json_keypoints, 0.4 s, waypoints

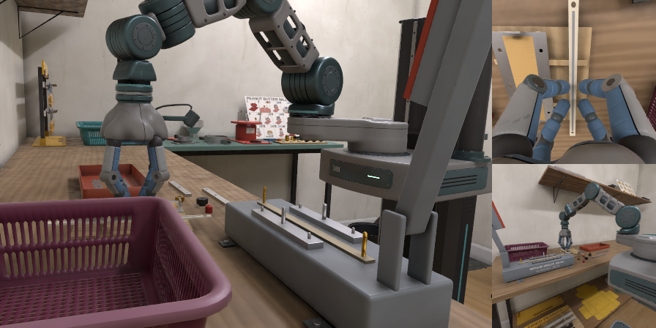R 656 -14 63, 0 0 -100, 88 48 0, 25, tips 0 -22 158, 23 0 158, 0 22 157, -22 0 157. Camera 871 664 230, -54 -83 -15, -84 54 3
{"arm": {"points": [655.6, -13.5, 183.4, 636.0, -24.4, 63.4, 675.3, -2.8, 63.4], "thumb": [0.0, -21.7, 157.9], "index": [22.6, 0.0, 157.7], "middle": [0.0, 22.2, 157.4], "ring": [-22.3, 0.0, 157.2]}}

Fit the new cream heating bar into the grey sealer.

{"arm": {"points": [657.2, -16.6, 158.0, 637.4, -27.4, 38.0, 677.0, -6.0, 38.0], "index": [22.5, 0.0, 157.7], "middle": [0.0, 22.7, 158.1], "ring": [-22.2, 0.0, 157.0]}}
